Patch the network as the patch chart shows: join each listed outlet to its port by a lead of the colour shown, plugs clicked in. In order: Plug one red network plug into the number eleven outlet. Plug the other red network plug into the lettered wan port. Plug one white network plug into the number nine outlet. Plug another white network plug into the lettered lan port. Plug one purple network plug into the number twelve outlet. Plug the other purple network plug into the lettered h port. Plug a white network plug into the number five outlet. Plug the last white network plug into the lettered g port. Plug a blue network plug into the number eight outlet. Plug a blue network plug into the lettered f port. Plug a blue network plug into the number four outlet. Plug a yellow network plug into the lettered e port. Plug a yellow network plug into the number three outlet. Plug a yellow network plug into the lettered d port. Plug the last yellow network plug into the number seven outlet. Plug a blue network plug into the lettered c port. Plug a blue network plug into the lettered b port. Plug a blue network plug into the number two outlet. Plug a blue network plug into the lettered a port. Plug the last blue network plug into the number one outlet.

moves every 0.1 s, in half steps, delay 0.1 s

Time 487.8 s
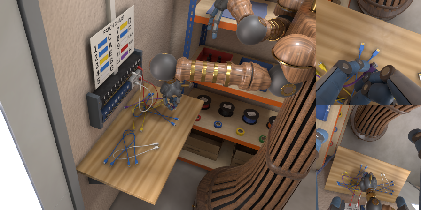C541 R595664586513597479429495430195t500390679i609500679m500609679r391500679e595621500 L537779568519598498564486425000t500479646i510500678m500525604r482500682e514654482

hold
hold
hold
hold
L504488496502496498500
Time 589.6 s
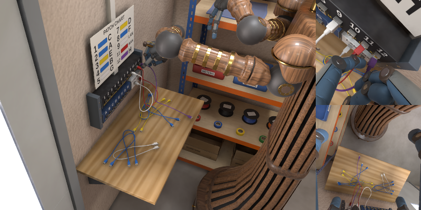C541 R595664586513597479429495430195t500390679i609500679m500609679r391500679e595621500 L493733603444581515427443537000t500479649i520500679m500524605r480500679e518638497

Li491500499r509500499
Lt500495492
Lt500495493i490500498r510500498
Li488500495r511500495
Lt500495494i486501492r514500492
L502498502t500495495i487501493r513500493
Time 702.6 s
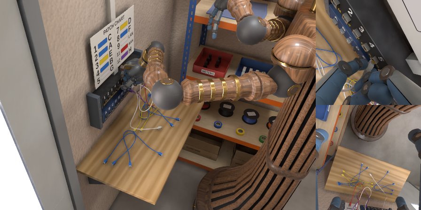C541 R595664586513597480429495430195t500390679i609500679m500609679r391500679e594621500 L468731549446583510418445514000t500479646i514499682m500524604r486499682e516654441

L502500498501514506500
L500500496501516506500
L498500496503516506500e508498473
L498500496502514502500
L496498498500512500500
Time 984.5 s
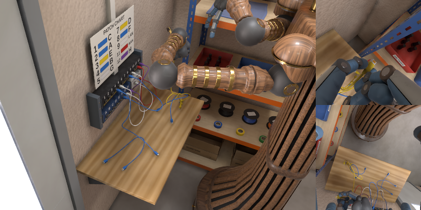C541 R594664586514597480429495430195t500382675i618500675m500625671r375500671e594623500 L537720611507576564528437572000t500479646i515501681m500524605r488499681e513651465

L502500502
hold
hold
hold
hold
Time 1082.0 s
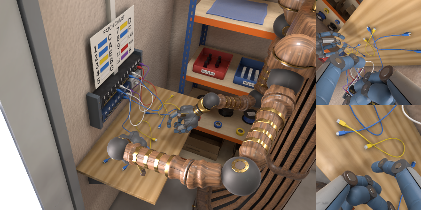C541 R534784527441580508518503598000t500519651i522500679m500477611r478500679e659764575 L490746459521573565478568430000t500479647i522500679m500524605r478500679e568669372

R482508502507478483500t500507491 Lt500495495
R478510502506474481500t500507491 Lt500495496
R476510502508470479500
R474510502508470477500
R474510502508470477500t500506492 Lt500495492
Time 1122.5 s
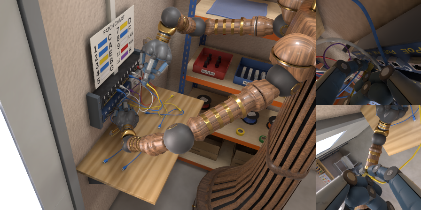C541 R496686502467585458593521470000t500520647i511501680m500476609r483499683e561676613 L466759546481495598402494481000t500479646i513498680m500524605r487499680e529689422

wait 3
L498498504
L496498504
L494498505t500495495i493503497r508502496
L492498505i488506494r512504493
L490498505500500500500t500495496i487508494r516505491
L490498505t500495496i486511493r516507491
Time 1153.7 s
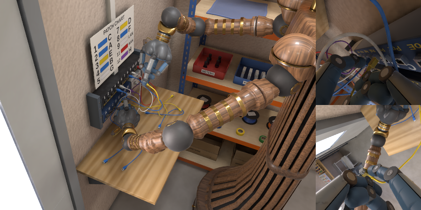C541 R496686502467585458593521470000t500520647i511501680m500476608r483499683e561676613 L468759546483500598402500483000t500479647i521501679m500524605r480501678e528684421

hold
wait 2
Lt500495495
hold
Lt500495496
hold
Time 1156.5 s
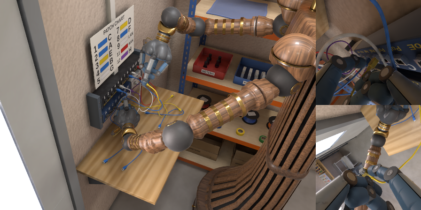C541 R496686502467585458593521470000t500520647i511501680m500476608r483499683e561676613 L468759546483500598402500483000t500479648i520500679m500524605r481500678e528684421

L506498497
L507498491t500495492
L509498485
L510496479
L511496471t500495495
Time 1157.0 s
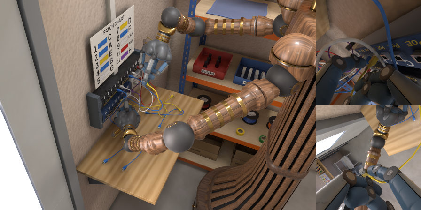C541 R496686502467585458593521470000t500520648i511501680m500475607r483499683e561676613 L468759544482500598402500482000t500479646i520500679m500525604r481500678e529684420

L511498463
L508500455t500495495e514502477
L506498449t500495495e523510466
L505496443498500500500e523506464
L509496439498498498500t500495492
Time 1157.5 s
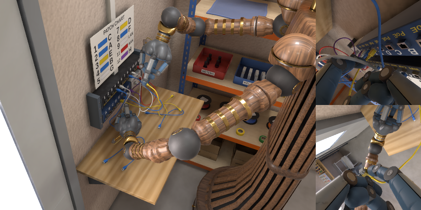C541 R496686502467585458593521470000t500520647i511501680m500476608r483499683e561676613 L470759531482500598402500482000t500479648i520500679m500524605r480500679e533683411

L513492439495494492500
L515488444493490489500t500495492
L519482448489486485500
L526478450486482481500t500495494
L530476451484480477500t500495495
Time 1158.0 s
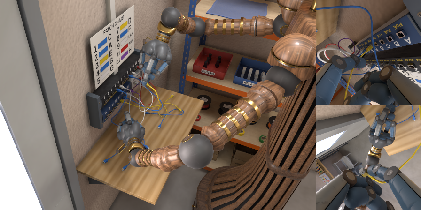C541 R496686502468585458593521470000t500520648i511501680m500475607r483499683e561676613 L473757515473510596404509472000t500479645i520500679m500525604r480500679e540675397

L532476453482478476500t500495495e543446444
L530476453482478476500t500495495e551450443
L530474453484478477500t500495495
L530474453484478477500t500495496
L528476455484480477500t500495495
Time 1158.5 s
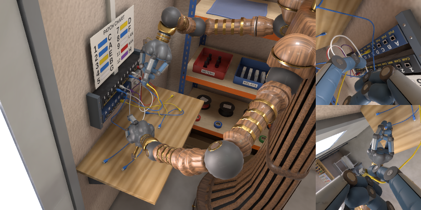C541 R496686502468585458593521470000t500520647i511501680m500476608r483499683e561676613 L481751500458532585417523450000t500479648i520500679m500525605r480500679e556661379

L525480462486482479500t500494492
L521484468486484481500t500495492
L519484464488486479500t500495492
L518482454490486475500
L510486453490488475500e505446492
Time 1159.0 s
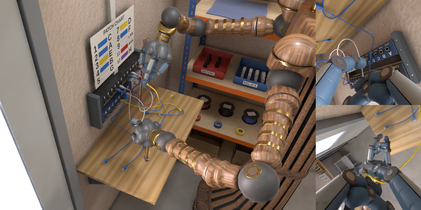C541 R496686501467585458593521470000t500520648i511501680m500475607r483499683e561676613 L486747488454552572433532433000t500479646i520500679m500524604r480500679e579668366

L500492458492492477500e490444499
L494496460496496478500t500495495e496468498
L492496457498498476500t500495495e506500497
L487496443499498470500t500495496e512526497
L482496433501498464500t500495495e506534499
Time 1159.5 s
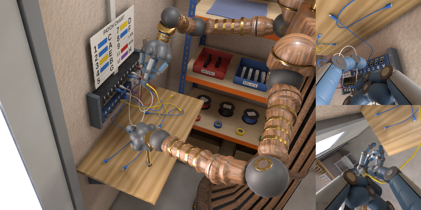C541 R496686502467585458593521470000t500520647i511501680m500476608r483499683e561676613 L485746474464566566446543428000t500479648i520500679m500525605r480500679e582658364

L480496430503498462500t500494492e489526507
L478498430501498462500t500495492e475516512
L478498432501496462500t500495492e467506515
L478500432501496462500t500495493
L478500430501498462500
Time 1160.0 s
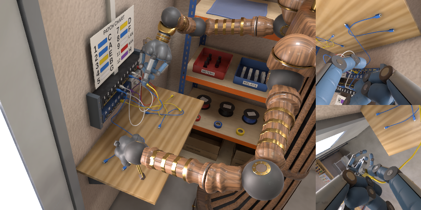C541 R496686502467585458593521470000t500520648i511501680m500475607r483499683e561676613 L479746454487573567467561427000t500479646i520500679m500524604r480500679e580662365

L480500432501498464500t500495495
L483500439499498470500
L486500453498498476500t500495495
L491500467498498482500t500495495
L496500480499500488500
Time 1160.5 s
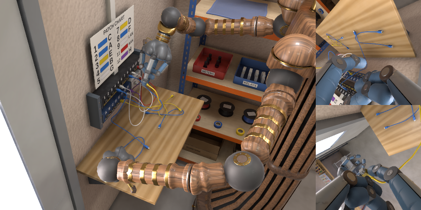C541 R496686501467585458593521470000t500520647i511501680m500476608r483499683e561676613 L474746438507573568487568428000t500479648i520500679m500524605r480500679e569662371

Lt500495492
hold
Lt500495492
hold
L502498500
R504502500 Lt500495495
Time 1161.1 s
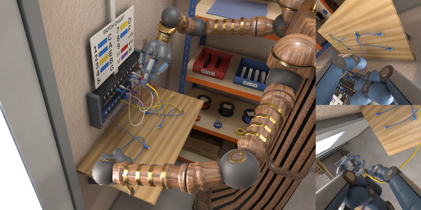C541 R496686502467585458593521470000t500520648i511501680m500475607r483499683e561676613 L474746436510573568489568428000t500479646i520500679m500524604r480500679e566662372

R506512499502498498500
R508526497504496498500 Lt500495495
R509540493506494497500 Lt500495495
R511554491506492495500
R513570487507490493500 Lt500495492
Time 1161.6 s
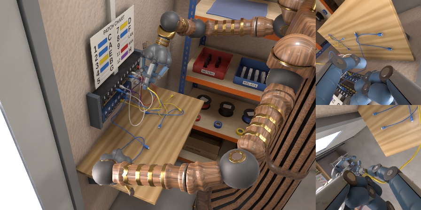C541 R497692501470587460594520474000t500520647i511501680m500476608r483499683e561678612 L474747436510573568489568428000t500479647i520500679m500524605r480500679e566662372

R515582485509490493500
R517588484510490495500e502526480 Lt500495492
R517592484511488493500e502524480
R517590484511486493500e502526474 Lt500495494
R517590484509488493500e501528470 Lt500495495
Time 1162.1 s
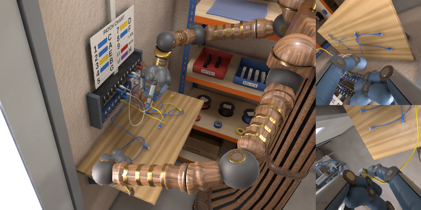C541 R500716496480592465598516485000t500520648i511501680m500475607r483499683e562686608 L474747436510573568489568428000t500479645i520500679m500525604r480500679e566662372

R517592484509488493500e503526470 Lt500495495
R515592485509488493500 Lt500495495
R515590485509488493500 Lt500495495
R513588487509490493500
R513586487507490493500 Lt500495492
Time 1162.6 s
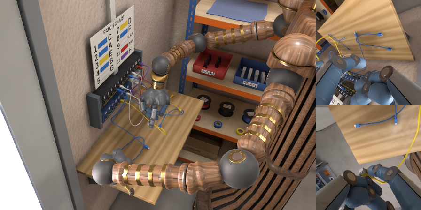C541 R504742492491596473600509499000t500520647i511501680m500476608r483499683e563694600 L474747436510573568489568428000t500479647i520500679m500524605r480500679e566662372

R511586489505490493500
R511586491505490493500 Lt500495492
R509586491505490493500e503518462
R509584489505490493500e502514458 Lt500495494
R509582491505490493500e504516451 Lt500495495
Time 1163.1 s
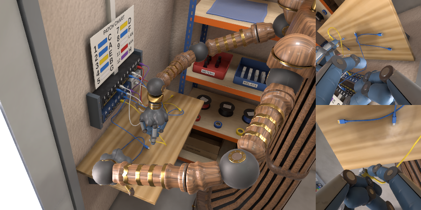C541 R507767488501598478600501509000t500520648i510501680m500475607r483499683e565701591 L474747436510573567489568428000t500479645i520500679m500525604r480500679e566662372

R509582491503490494500 Lt500495495
R507580491503490494500 Lt500495495
R507574491505492493500 Lt500495495
R507566493506494495500
R506556495504494496500 Lt500495492
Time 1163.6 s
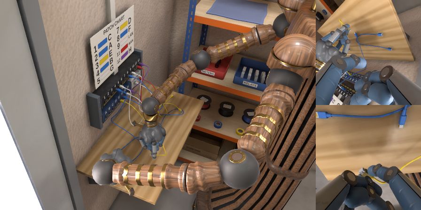C541 R509791485511598484598492519000t500520647i510501680m500476608r483499683e567706577 L474747436510573567489568428000t500479647i520500679m500524605r480500679e566662372

R506546495504496496500
R506536497504498498500 Lt500495492
R504528498504498498500
R502520500504498498500 Lt500495494
R504514500 Lt500495495
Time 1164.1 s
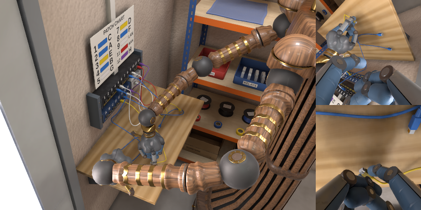C541 R509804484516598488597487522000t500520648i510501680m500475607r483499683e569707566 L474747436510573567489568428000t500479645i520500679m500525604r480500679e566662372

R504510502 Lt500495495
R504506502502500500500 Lt500495495
Lt500495495
hold
Lt500495492
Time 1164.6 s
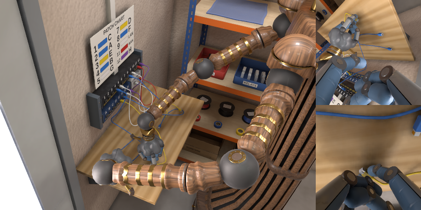C541 R509807484517598490596485522000t500520647i510501680m500476608r483499683e570707561 L474747436510573568489568428000t500479647i520500679m500524605r480500679e566662372

hold
Rt500506494i508500502r492501501 Lt500495492
Ri508500501r492502501
Rt500506495r492503501 Lt500495494
Rt500506494i508500501r492501501 Lt500495495
Rt500506491i504500500m500498505r494499500 Lt500495495
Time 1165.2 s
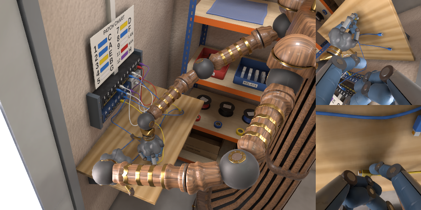C541 R509807484517598490596486522000t500520649i517501681m500476608r476501684e570707561 L474747436510573568489568428000t500479646i520500679m500525604r480500679e566662372

Ri504500500r498498499 Lt500495495
Rt500506491i502500500r502499497 Lt500495495
Ri499500500r505499497 Lt500495496
Ri497500500r505500496 Lt500495495
Rt500506493i495500500 Lt500494492
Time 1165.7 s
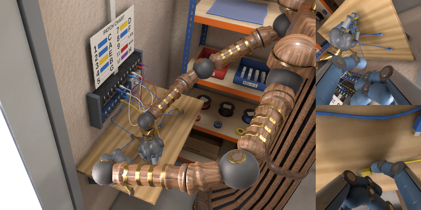C541 R509807484517598490596486522000t500520647i520501681m500476607r474500681e570707561 L474747436510573568489568428000t500479648i520500679m500524605r480500679e566662372

Ri493500499r503500498 Lt500495492
Rt500506494i493500499 Lt500495492
Rt500506494i496500499r502500499
Rt500506495i499500499r504500499
Rt500506494i502500499r505500499
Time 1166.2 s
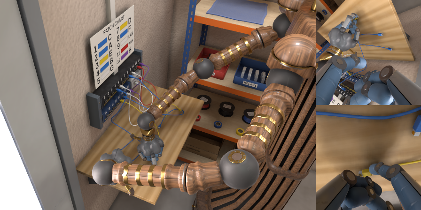C541 R509807484517598490596486522000t500520649i515501681m500475607r476500679e570707561 L474747436510573568489568428000t500479646i520500679m500524604r480500679e566662372

Rt500507491i508500501r506500498 Lt500495495
Rt500506491i508500501r507500498 Lt500495495
Rt500506491i507500501r505500498 Lt500495496
Ri504500500r502500498 Lt500495495
Ri501500501r497500499 Lt500494492
